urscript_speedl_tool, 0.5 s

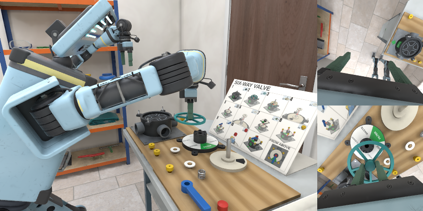R 126 288 846, 0 100 4, -12 4 -99, 31. L -190 96 1249, 0 100 0, 48 0 -88, 110. Base. Camera 442, -1 28 96, 100 3 0

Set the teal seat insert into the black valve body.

speedl(in_tool([-0.175, -0.142, -0.004, -0.04, 0.01, 0.23]), a=5) # right
rq_move(255) # right
speedl(in_tool([0.000, 0.000, 0.000, 0.00, 0.00, 0.00]), a=5) # left
rq_move(0) # left
set_base([0.000, 0.000, 0.000])
